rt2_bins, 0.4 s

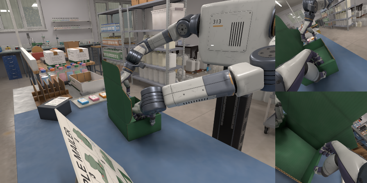R 429 -379 94, -1 1 -100, 98 -21 -1, 49, tips 17 13 124, 21 76 125, 4 78 125, -12 79 122, -27 81 109. L 473 -146 66, -33 -11 -94, 26 94 -21, 24, tips 15 -27 124, 21 -67 125, 4 -66 125, -13 -67 122, -28 -69 109. Base. Camera 933 280 428, -64 -68 -35, -71 70 -5

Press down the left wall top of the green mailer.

0 128 128 128 128 128 128 170 127 128 128 128 129 128 128 128 128 128 128 128 128 128 128 141 134 150 125 80 138 193 128 128 128 128 128 128 128 128 128 128 128 128 128 128 128 128 128 128
